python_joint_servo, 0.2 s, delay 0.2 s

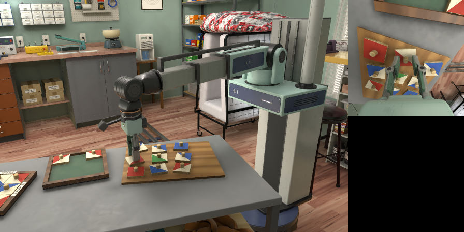R joints -12 88 138 138 0 -88 13, 771 149 39, 0 0 -100, -2 -100 0, 31. Torso joints 582. Base. Camera 1031 948 475, -44 -83 -34, -88 47 -3
arm.servo_j([-0.204, 1.536, 0.138, 0.138, -0.002, -1.537, 0.228])
arm.gripper.move(0.031)
torso.move(0.582)
base.move(0.000, 0.000, 0.000)

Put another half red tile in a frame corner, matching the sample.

arm.servo_j([-0.204, 1.531, 0.138, 0.138, -0.002, -1.532, 0.228])
arm.gripper.move(0.000)
